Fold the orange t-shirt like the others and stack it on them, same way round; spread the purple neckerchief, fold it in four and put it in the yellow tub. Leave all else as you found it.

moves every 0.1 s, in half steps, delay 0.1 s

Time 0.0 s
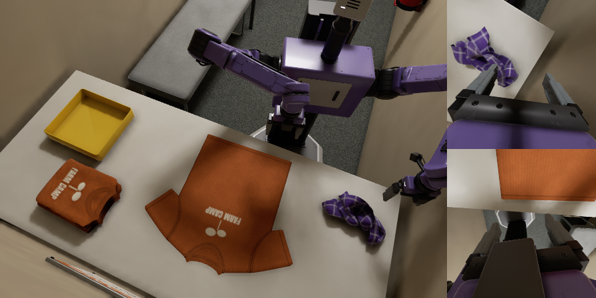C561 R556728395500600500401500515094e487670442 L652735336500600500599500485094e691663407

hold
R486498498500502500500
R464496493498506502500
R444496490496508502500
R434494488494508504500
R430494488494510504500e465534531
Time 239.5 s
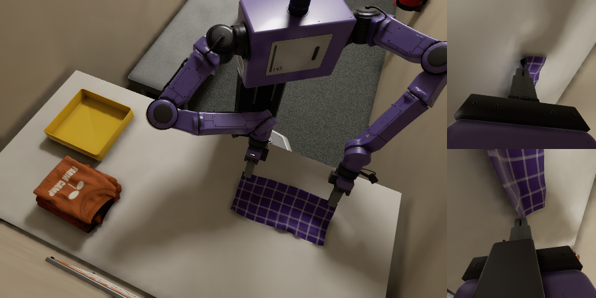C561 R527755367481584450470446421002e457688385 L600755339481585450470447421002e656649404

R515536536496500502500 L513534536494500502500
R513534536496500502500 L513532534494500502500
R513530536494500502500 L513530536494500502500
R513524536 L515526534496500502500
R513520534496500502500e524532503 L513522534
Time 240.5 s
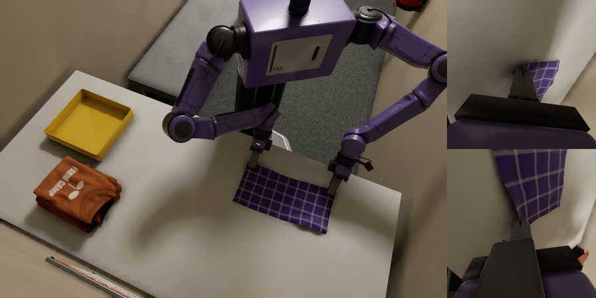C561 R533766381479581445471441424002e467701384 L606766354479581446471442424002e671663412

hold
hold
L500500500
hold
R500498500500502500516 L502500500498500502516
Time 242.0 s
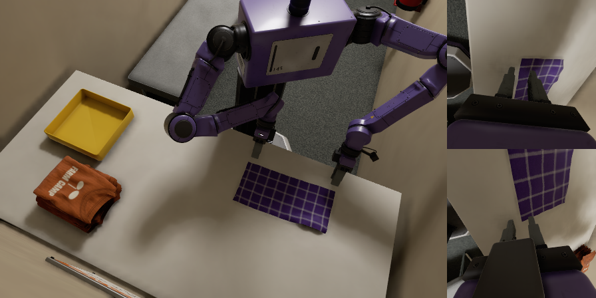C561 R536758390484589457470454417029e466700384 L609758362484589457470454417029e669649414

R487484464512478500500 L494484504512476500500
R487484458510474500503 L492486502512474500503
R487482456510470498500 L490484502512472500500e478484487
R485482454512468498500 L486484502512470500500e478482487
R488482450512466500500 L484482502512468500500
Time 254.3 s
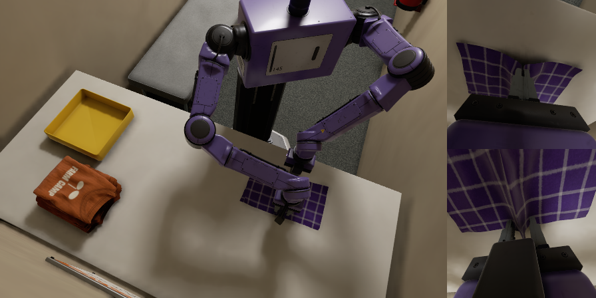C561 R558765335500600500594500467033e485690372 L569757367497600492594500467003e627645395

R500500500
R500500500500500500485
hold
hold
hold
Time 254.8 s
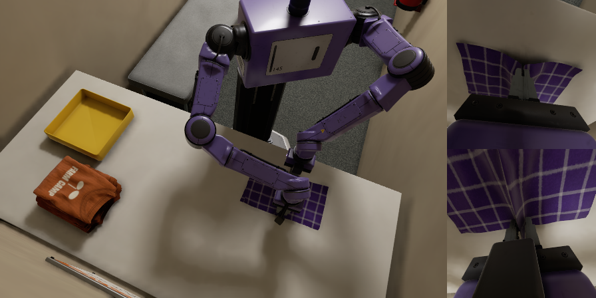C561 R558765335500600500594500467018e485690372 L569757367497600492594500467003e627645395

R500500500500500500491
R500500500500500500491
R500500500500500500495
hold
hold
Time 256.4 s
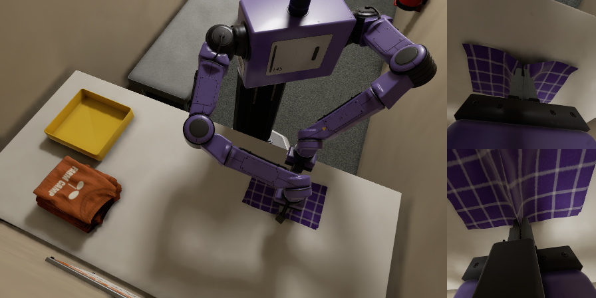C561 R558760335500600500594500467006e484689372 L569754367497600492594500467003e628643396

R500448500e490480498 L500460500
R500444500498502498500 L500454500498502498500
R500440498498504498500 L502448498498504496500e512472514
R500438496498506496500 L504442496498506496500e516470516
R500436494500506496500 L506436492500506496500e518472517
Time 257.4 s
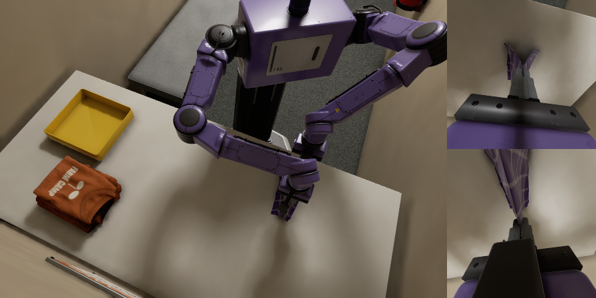C561 R558731333506600497590493457006e478675370 L572728363502599489590493457003e635629404

R501462472492530488500 L531460455492530486500
R501468470492532486500 L534466449490532486500
R503476470492532488500 L534478449490530486500
R501486474490530488500 L531486451490530488500e514510498
R501494476490530490500 L527494455492530490500e516516494
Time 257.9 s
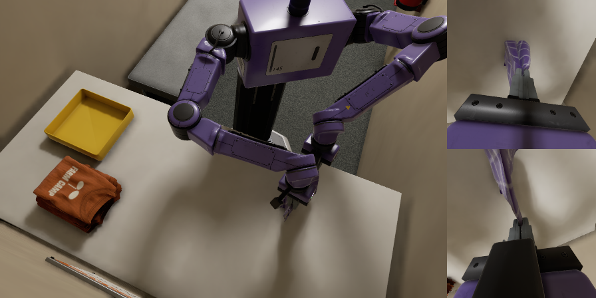C561 R558724327514598489577482439006e476673371 L578720354508598481577482439003e637628405

R503498480490528492500 L525498457490530492500e520518495
R503500482492528494500 L523500461490528494500
R502502486492526494500e496506502 L521504463492526494500
R502504486492524494500e496506502 L519504465492524494500
R502506488492522494500e498510502 L517506468492522494500
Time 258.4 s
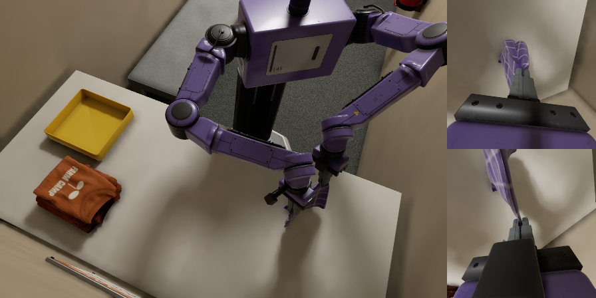C561 R559723322516596478560473425006e474673371 L584719344509596473560473425003e641632404

R500506488494520496500 L517506470492520496500
R500508492494518496500 L517508472494518496500
R502508492496516496500 L515510476496516496500
R502508494496514496500 L511508480496514496500
hold
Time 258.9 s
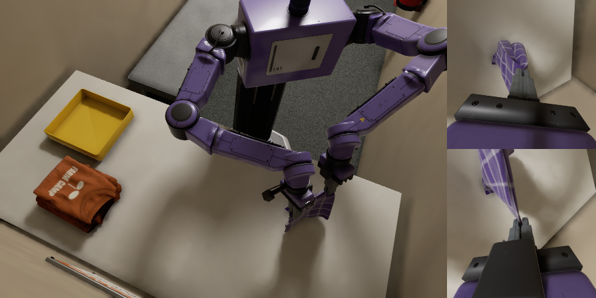C561 R559725319516594471546467418006e474674371 L588721337508594467546467418003e643636403

hold
L500500500
hold
hold
hold
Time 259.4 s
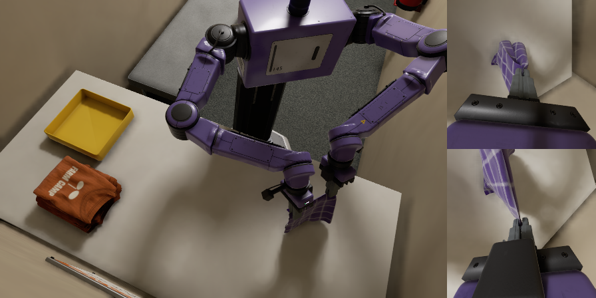C561 R559725319516594469543465416006e474674371 L589722335508593465543465416003e644636403

hold
R500500500
hold
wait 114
R502494502504500498500 L500490502502500498500
R504488506506500496500 L502482504506500496500
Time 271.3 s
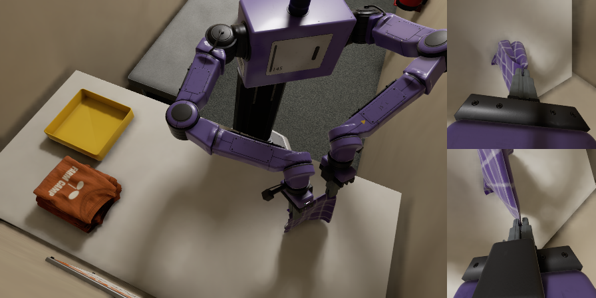C561 R559725319516594470543466416006e474674371 L589722335508594466543465416003e644636403

R504484508510500492500 L502472506510500494500
R504482512512500490500 L504468508512500494500
R506482514514500490500 L504466510514500492500
R510482516516498490500 L506464510514500490500e488492500
R511484520518498489500 L506462512516500488500
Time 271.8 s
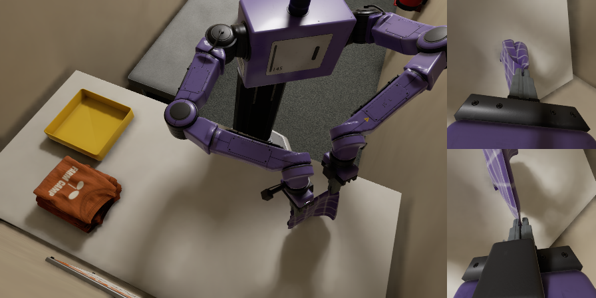C561 R560722321521595477541470414006e473673372 L589716337512595473541470414003e642634403

R511486524520498487500 L506460512518498489500
R511490526520500485500 L506462514518498489500
R513494526521500483500e490514506 L506464514518500489500
R515498528519500481500e490518506 L508470516516502486500
R519500529519502479500e488522508 L510472514516504484500
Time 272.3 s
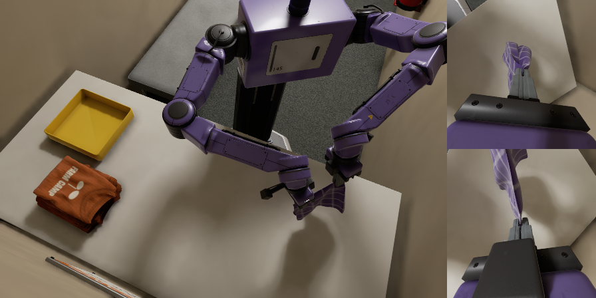C561 R563719327534594493539480410006e472674372 L591706340522597488539480410003e636631403

R521504531519502477500 L510474516517504482500
R523504531519502477500 L510476516517504482500
R525506533519502477500 L507476518517504482500
R527504533521504477500 L509476518516504484500
R529504535521504475500 L509480518516504484500
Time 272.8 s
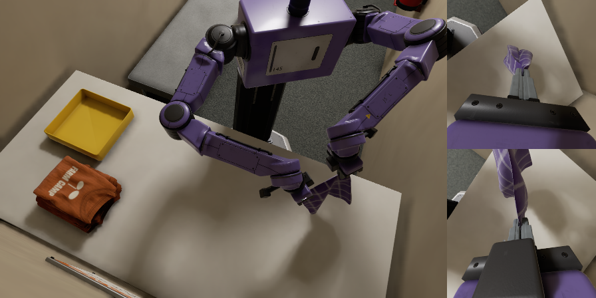C561 R568720334550586506534487407006e469679374 L593700344534594499534487407003e629628403

R529506533519504475500 L510482516516504484500
R529506531517504474500 L508484516515504482500
R529504529515504474500e492534514 L506484514513506482500
R529504529513504476500e494536514 L508486514511506482500
R531504527513506476500 L508486514511506482500
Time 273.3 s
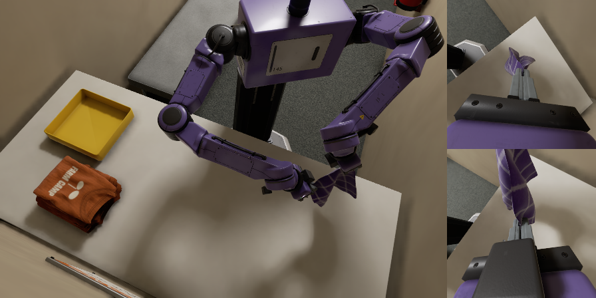C561 R575721341567572516529494404006e467686377 L595696347547588508529494405003e623627404

R531506525511506476500 L508488512511506482500
R529506521511506478500 L506490510508506484500
R527506521509506480500 L504492510508506486500
R527504519509504480500 L504492510506504486500
R526502517509504482500 L504494508506504486500e484504498
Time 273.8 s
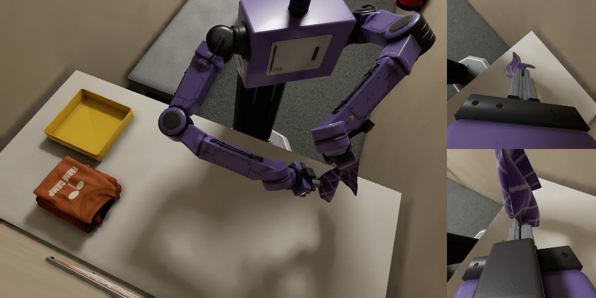C561 R582723347579558518524497403006e467693380 L596694350558580512524497403003e617626404

R522502513508504484500 L504496508506504488500
R520504511506504486500 L502498506506504492500
R518504511504504490500 L502498506504504492500
R510502506502502494500 L502496504
R504500504
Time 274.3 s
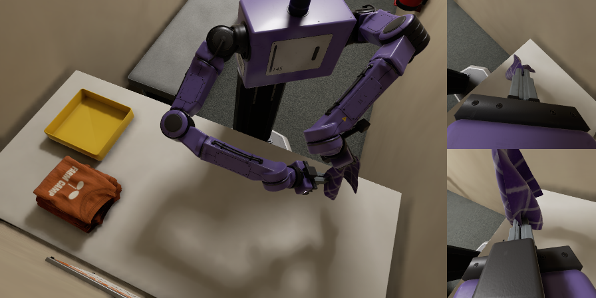C561 R587723349586548518521500402006e467697381 L597693352565575514521500402003e614627404

hold
hold
hold
hold
hold
hold
hold
hold
L500500500
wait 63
R494498492496496506500 L500502496498496506500
R488494484494492512500e510488488 L502502494494492510500
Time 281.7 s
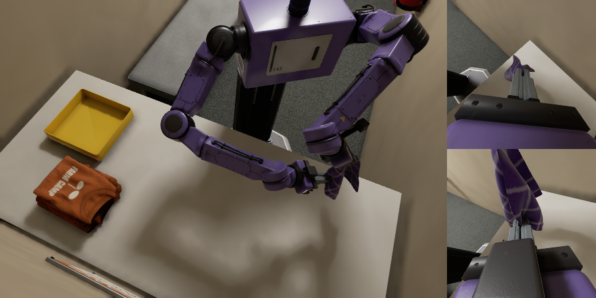C561 R587723350586548518521500402006e467696381 L597693352565575513521500402003e615627404

R485492478492488516500 L502504490492488514500
R485492476489488518500 L504504488492488516500
R483492473489488520500 L504506488492488516500
R483492471487488520500 L504506486490486516500
R481494469487486522500 L504508486490486516500
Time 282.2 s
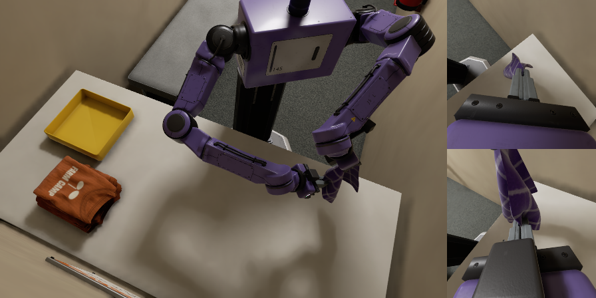C561 R584722345578559521529496404006e470692378 L597694349556582514529497404003e619627404

R481494467487486522500 L504508484490486516500
R483494467487486522500 L507510482490488516500
R483494465485488522500 L507510482487488518500
R485494464483490522500 L509512480486488516500
R489494460479490521500e526478487 L511514478484488516500
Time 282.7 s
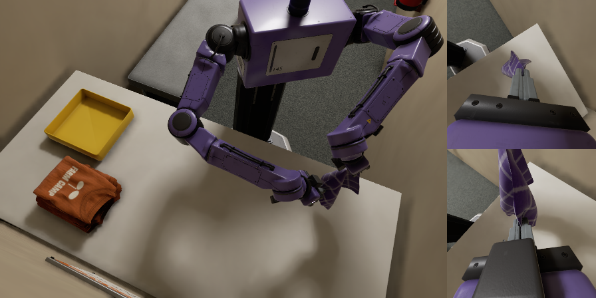C561 R579720336563575522541492409006e477683372 L599696345542590511541492409003e626628403

R493494456477490519500 L513518474482490513500
R497496452477492519500 L515520472480490515500e542510501
R502496448477492521500 L515522470480490515500e542512501
R506496448475492521500 L515526472480490515500e540512501
R508496448475490521500 L513526474480490513500e536510503
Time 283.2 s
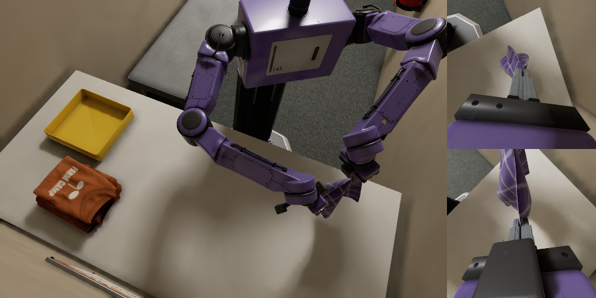C561 R578719325548587512550484415006e486678369 L602701339530595501550485415003e635630404

R505498450475490521500 L509526476480488513500
R508498448473488519500 L503526478480486513500
R510498446473484517500 L499530480478482511500
R512500444474482515500 L497532482478480509500
R514498444472480513500 L499532482478478507500
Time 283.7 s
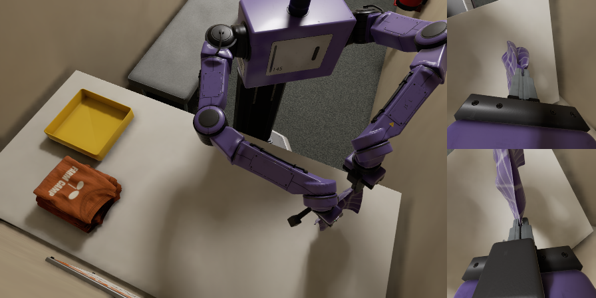C561 R580719313533594498561477425006e498673367 L603708333521597487561476425003e640631404

R516498448472480513500e542496503 L498532484480478507500
R511500458472482513500 L496532486480478507500
R503510478478486509500 L492540496482484505500
R492520496484490504500 L488546508486488502500
R480536515490494500500 L477550519492494500500e488508492
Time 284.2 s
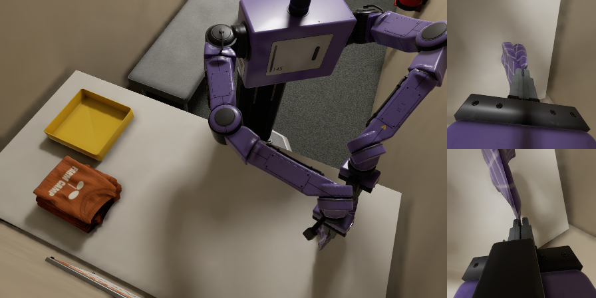C561 R582720303525595483574469440006e503673367 L602716331519595475574469440003e640631404

R471548525494498498500 L469548527496498498500e482506491
R465554535496500496500 L465546535496500496500e476504491
R463550539496500494500 L463542539496500494500e468498493
R461546543496500494500 L463540543496500494500e464498493
R461540545496500494500 L459538545496500496500e460496493
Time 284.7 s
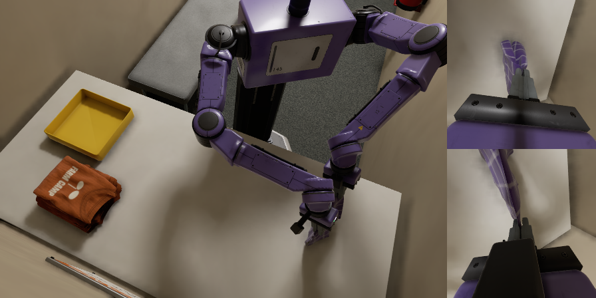C561 R575731310528593478574464443006e487679368 L595727338523593472574465443003e634632402

R461538545496500494500 L459538545496500496500e458498493
R461536545 L459536545496500496500e454500493
R459536543498500496500 L459538545496500496500e452502495
R461538541498500496500 L459538543498500496500e452506495
R461540539498500496500 L461540541498500496500e452512493
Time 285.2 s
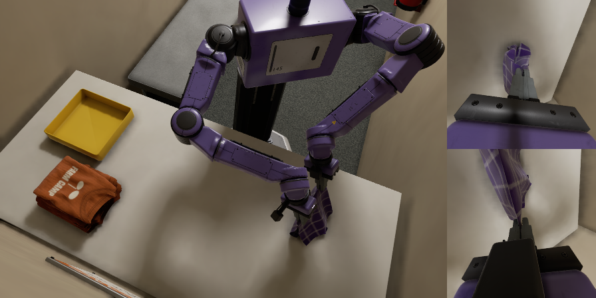C561 R566740320532591475572460444006e473683374 L585736348526591468573460444003e623632401

R463542537498500498500 L463542539e454516491
R463544535498500498500 L463544537498500498500e454516493
R465544535 L465542535498500498500e456520493
R465544533498500498500 L465542533e464530489
R465540533 L465540533498500498500e476540485
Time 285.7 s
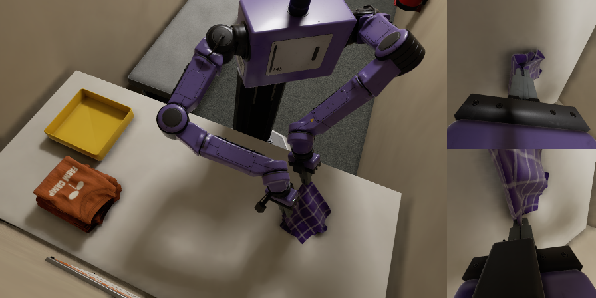C561 R558749328534590474571457444006e464686379 L577745356528590467572458445003e614635399

R465538531498500498500 L463538533498500498500e482546483
R465536531 L463536531498500498500e484548486
R465534531498498496500 L465534531498500498500e486550486
R465532531 L465532529498500498500e486550488
R465532531498500498500 L465528529496500498500e484550490
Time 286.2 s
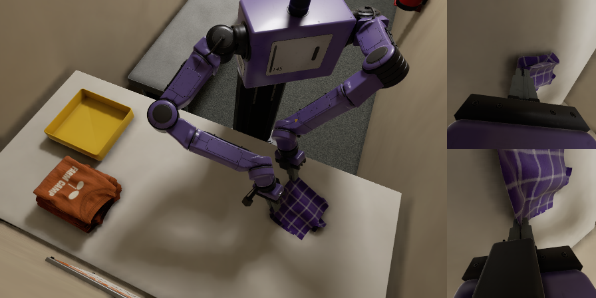C561 R549758336536589472570455445006e454688387 L568755364530589466571455445003e609648395

R465528529498500498500 L465528531e484550492
R465526529 L465524529498500498500e486548494
R465522529 L465522529e490552494
R465518529 L463518529e490550496
R467514525 L467514527e492542498
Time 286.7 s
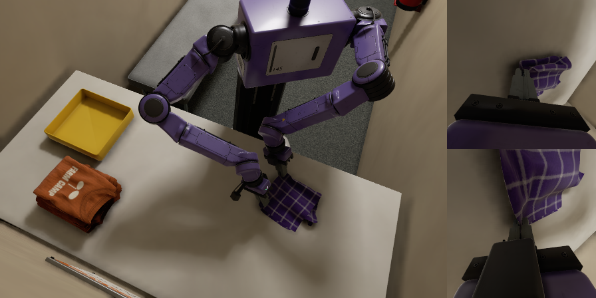C561 R541765343537588471570453446006e448688393 L559761371532588465570453446003e606660394

R477508517 L479508517e492526500
L492504508e498510500
Le500502500
R502500500 L500500500
hold
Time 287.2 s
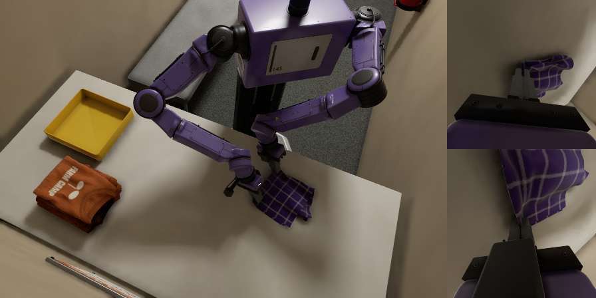C561 R537766346537588472570453446006e446687395 L556763374531588465570453446003e605663394

hold
hold
hold
hold
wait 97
R498494502500500500512 L500494502500500500515e508504498
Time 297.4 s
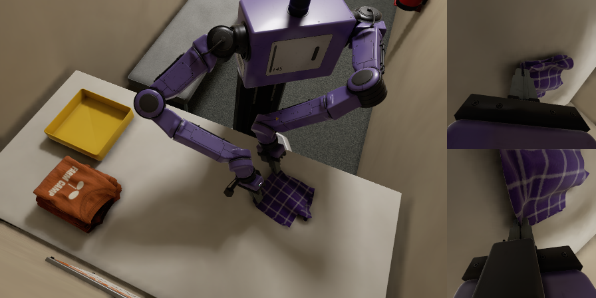C561 R537766346537588472570453446006e446687395 L556763374531588465570453446003e605663394

R496486502500500500520 L498488504500500500523e514510496
R494476504e490490510 L496478506e516510498
R492470506 L494472510500502500500e520510497
R490472510502502504500 L496472510504506504500
R492474508506502506500 L500474508508512508500
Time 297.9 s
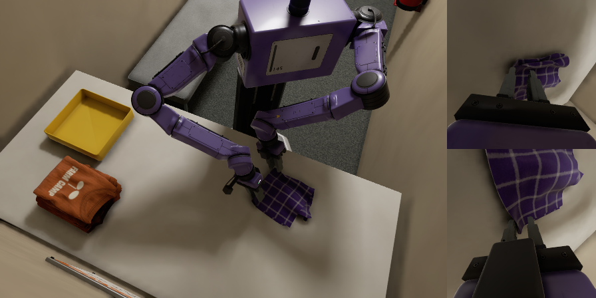C561 R535761348537589472570454445026e443685397 L555758376530589465570454444026e609665393

R494476506508500510500 L504474506512516510500
R496476504508500510500 L508472504512518512500
R498476502510500512500 L514472502514518512500
R502476500510500512500 L522470501516520512500e576496502
R510476494510500514500 L532470495516522512500e588500505
